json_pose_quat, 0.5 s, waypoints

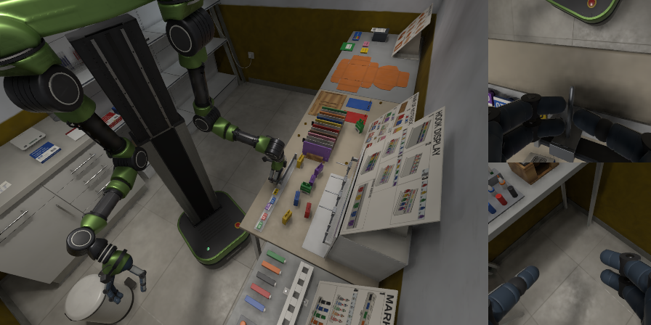R 430 -400 195, 60 -22 -77, -34 -94 0, 64, tips 0 -41 145, 12 40 146, -12 40 146. L 347 342 32, 16 -30 -94, -34 87 -34, 6, tips 0 12 130, 12 -12 130, -12 -11 130. Base. Camera 829 -101 996, -55 32 -77, 61 78 -12
{"right": {"position": [0.430, -0.400, 0.195], "rotation": [0.061, 0.927, -0.161, 0.334], "gripper": 0.064, "thumb": [0.000, -0.041, 0.145], "index": [0.012, 0.040, 0.146], "middle": [-0.012, 0.040, 0.146]}, "left": {"position": [0.347, 0.342, 0.032], "rotation": [0.052, -0.186, 0.967, -0.168], "gripper": 0.006, "thumb": [0.000, 0.012, 0.130], "index": [0.012, -0.012, 0.130], "middle": [-0.012, -0.011, 0.130]}, "base": [0.000, 0.000, 0.000]}

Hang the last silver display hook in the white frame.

{"left": {"position": [0.346, 0.342, 0.032], "gripper": 0.000, "thumb": [0.000, 0.000, 0.124], "index": [0.012, -0.004, 0.127], "middle": [-0.012, -0.003, 0.127]}}
